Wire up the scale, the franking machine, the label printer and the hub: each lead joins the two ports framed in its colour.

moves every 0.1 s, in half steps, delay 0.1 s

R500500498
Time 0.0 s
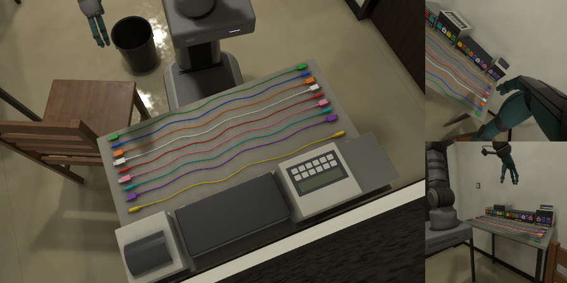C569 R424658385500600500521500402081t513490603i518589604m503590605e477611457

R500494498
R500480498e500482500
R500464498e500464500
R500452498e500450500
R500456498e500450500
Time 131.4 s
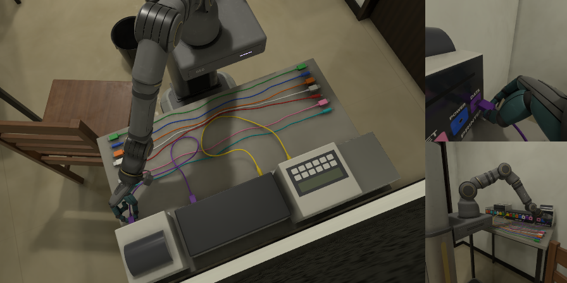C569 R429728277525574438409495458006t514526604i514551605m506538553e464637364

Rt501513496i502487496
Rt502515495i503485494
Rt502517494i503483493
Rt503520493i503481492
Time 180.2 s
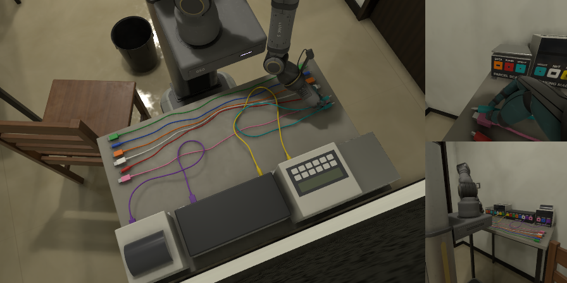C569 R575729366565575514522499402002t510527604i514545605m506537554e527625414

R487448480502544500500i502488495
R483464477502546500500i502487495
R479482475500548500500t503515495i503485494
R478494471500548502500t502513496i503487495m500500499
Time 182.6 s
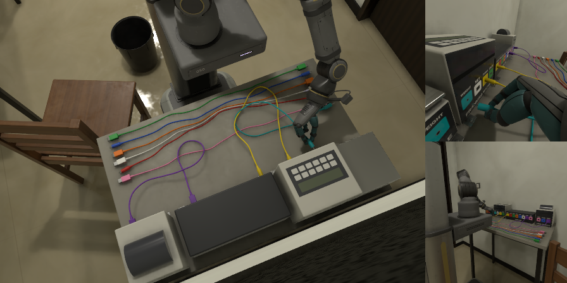C569 R559728333523577440407499463002t512527605i514546606m506538552e536637412

hold
R501500494500512500500
R503500490498522498500
R501502490498524498500
R501502492498518500500
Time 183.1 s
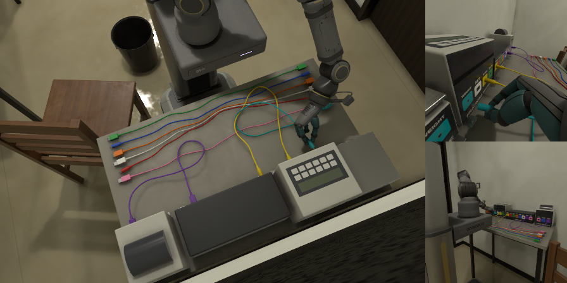C569 R560728332519576438404500471002t512527605i514546606m506538552e537640410

R499502496500510500500
hold
Rt503513496
hold
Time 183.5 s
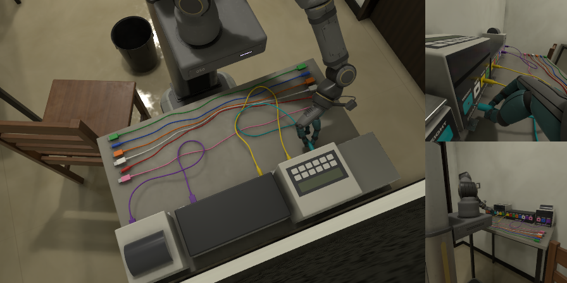C569 R560729331515576437403500477002t512527605i514546606m506538552e537641408

hold
hold
R501498496
R503496492
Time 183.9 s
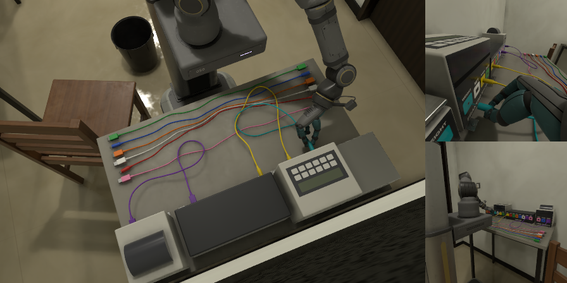C569 R560729331515576437403500477002t513527605i514546606m506538552e537641408

R504496488
R502498488
R502500488
R503500490
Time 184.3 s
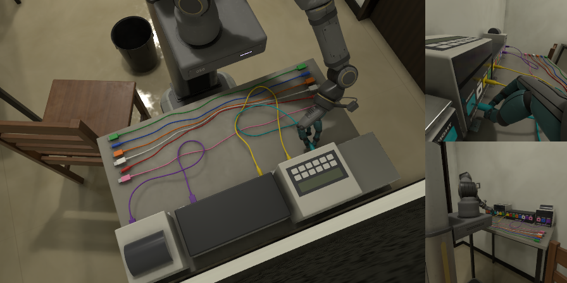C569 R560729329515576437403500477002t513527605i514546606m506538552e537642407

hold
hold
Rt503514495i502486494
Rt503517494i502483492
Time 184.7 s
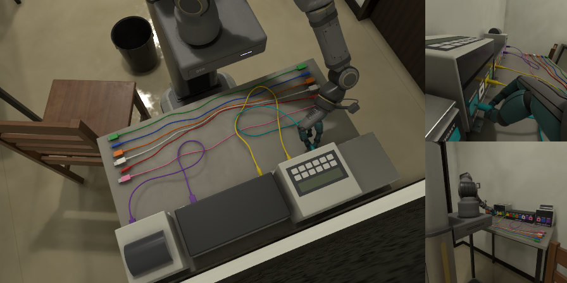C569 R561729329515576437403500477002t513527605i514546606m506538552e537642407

Rt504519493i503481491
Rt503521491i502478489
R499500496t504528487i503472484
R497500493500504500500
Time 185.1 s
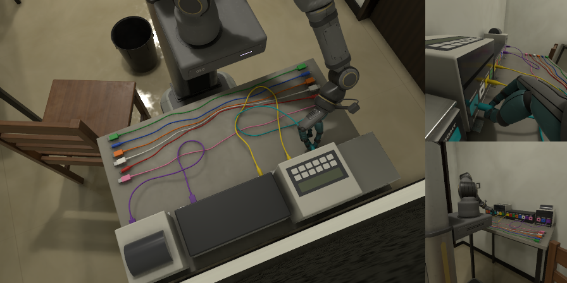C569 R561729328515576437403500477002t513528604i514546606m506538552e537642407

R497502490500506500500t504521492i504479490
R502502488500508500500t505522491i504478489e497510477
R504500486500506500500t506526488i505474486e496508473
R504498486500508500500t507530485i507470482e497510477
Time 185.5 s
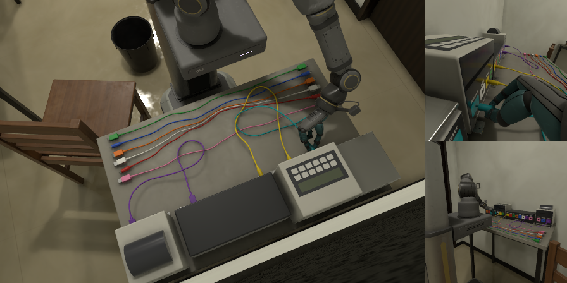C569 R561729327513576436402500480002t512528604i514546606m506538552e537644405

R504498484t508533482i508467479
R505500482500506498500t509536479i509464475
R505502482t510538476i510462471
hold
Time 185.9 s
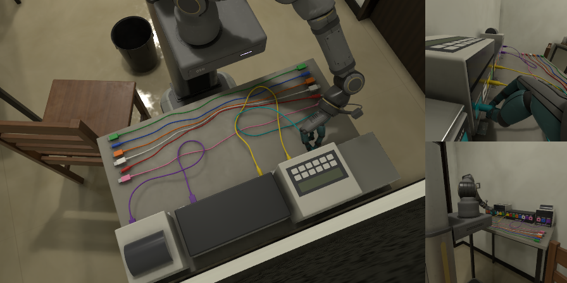C569 R562729326511576436401500484000t510529604i514546606m506538552e537645402

hold
R502500488t511537477
hold
hold
hold
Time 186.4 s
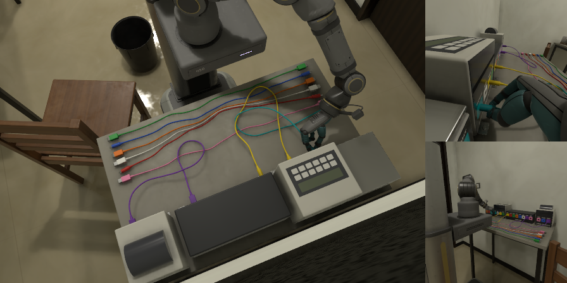C569 R562729326510576436401500484000t510530603i513547606m506538552e537645401

R498500498498490500500t509531483i508466478
R495498503498482500500t504513496i503486495
R493494509496474499500t500499500i500501500
R490488513496474499500t499500500i499500500
R489480521498472500500t498500499i498500499
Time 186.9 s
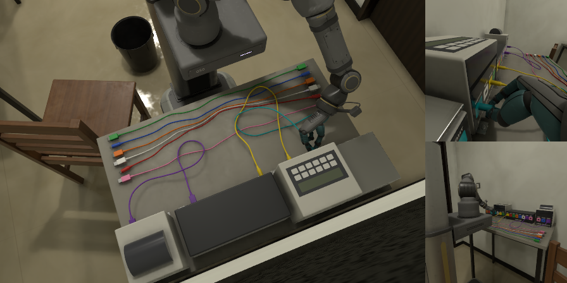C569 R562728326516575436403500476002t511528604i515548606m506538552e536642404

R490472529500472498500t499500499i499501499
R491468535500468500500t500496499i500504499
R495470538500462500500t501497501i499506500m500498503
R497478536500458500500t502498501m500497505e478460553
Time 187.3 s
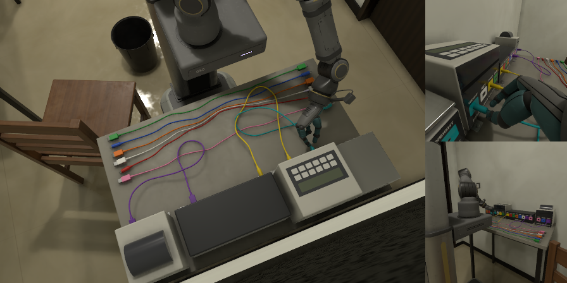C569 R561724331528574439409500459004t510527603i513549605m506538553e533634410

R500488530500456500500t502500501m500499504
R502496527500456500500m500500503
R505500525500456500500
R507502523500456500500t501500500i500499500m499500502
